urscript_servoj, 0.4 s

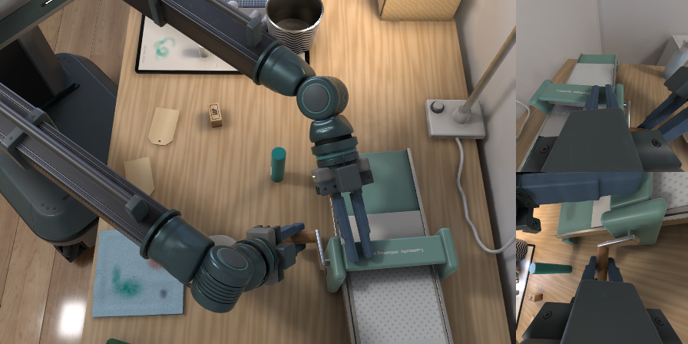R joints -10 189 215 41 -84 -35, 839 127 50, -1 66 -75, 67 -55 -50, 21. L joints 7 121 181 49 -44 -58, 933 159 120, 78 -42 -46, -48 -88 0, 12. Torso joints 499. Camera 991 -105 906, -30 28 -91, 70 72 -1
servoj([-0.1745, 0.189, 0.215, 0.7172, -1.4661, -0.6038]) # right
rq_move(188) # right
servoj([0.1289, 0.121, 0.181, 0.8513, -0.7663, -1.0069]) # left
rq_move(215) # left
set_torso([0.499])

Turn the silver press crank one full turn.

servoj([-0.1377, 0.190, 0.215, 0.9336, -1.4937, -0.5307]) # right
rq_move(195) # right
servoj([0.1260, 0.124, 0.184, 0.8198, -0.7822, -0.9875]) # left
set_torso([0.498])
